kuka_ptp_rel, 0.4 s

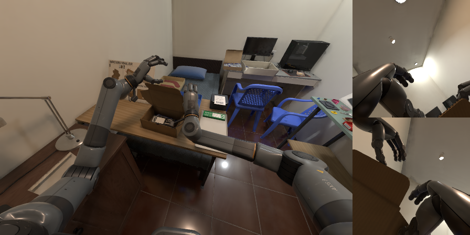R joints 54 37 -72 92 -53 -68 111, 681 -3 228, 95 4 -31, 31 1 95, 66, tips 17 5 124, 27 88 125, 6 88 124, -16 88 121. L joints 32 27 3 99 100 -38 -49, 697 127 337, 61 -73 -31, -19 24 -95, 67, tips 17 -5 124, 27 -88 125, 6 -88 124, -16 -88 121. Torso joints 624. Base. Head 5 42. Camera 133 7 556, 74 7 -67, 9 -100 0

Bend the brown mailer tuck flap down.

R: PTP_REL {A1 0.32, A2 -0.73, A3 -0.16, A4 -1.14, A5 -1.04, A6 -0.21, A7 0.75}
R: GRIP(65.6)
R: SET_thumb({thumb_x -0.4, thumb_y 0.9, thumb_z 0.0})
L: PTP_REL {A1 -0.92, A2 -0.62, A3 0.39, A4 0.39, A5 0.51, A6 -0.20, A7 -1.17}
